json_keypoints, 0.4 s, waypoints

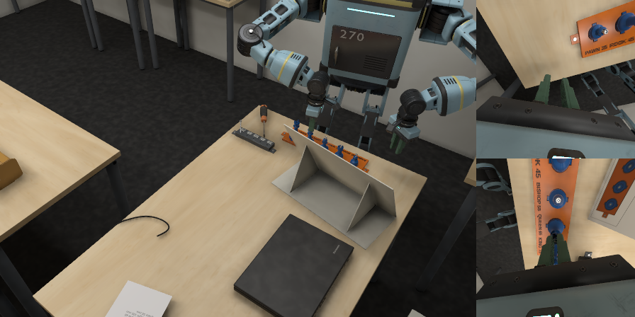R 368 -109 839, 0 1 -100, 100 4 0, 8. L 403 218 865, 0 -1 -100, -71 -71 1, 21. Base. Camera 1688 98 1898, -67 -27 -69, -37 93 0
{"right": {"points": [367.5, -109.3, 958.5, 354.1, -109.2, 838.4, 382.0, -108.1, 838.6]}, "left": {"points": [403.1, 218.6, 985.3, 388.2, 203.5, 865.4, 417.2, 232.5, 865.2]}, "base": [0.0, 0.0, 0.000]}

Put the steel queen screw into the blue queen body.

{"right": {"points": [367.4, -110.6, 958.5, 347.1, -109.8, 838.4, 388.1, -108.2, 838.5]}, "left": {"points": [403.3, 218.5, 985.0, 388.3, 203.4, 865.2, 417.2, 232.4, 864.9]}, "base": [-0.1, -0.1, 0.000]}
